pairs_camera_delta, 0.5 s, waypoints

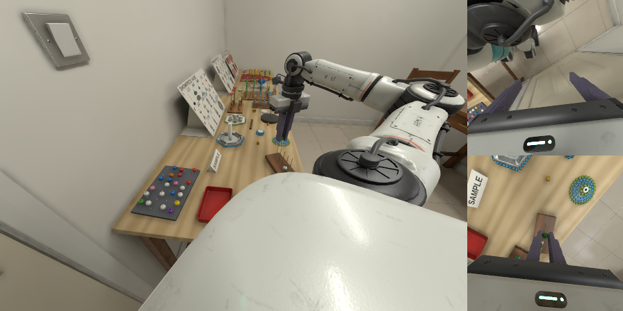R 192 -73 641, 0 78 63, 95 -20 25, 17. L -251 325 -82, 0 77 64, -50 55 -67, 128. Base. Head -60 39. Camera 489, 0 -77 -64

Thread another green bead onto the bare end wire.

R: position x=-2 y=+8 z=+11 rotation rx=+0.1 ry=-0.3 rz=-0.1 grip=-3 | L: position x=+0 y=+0 z=+0 | base forward=+0 left=+0 turn_left=+0.0
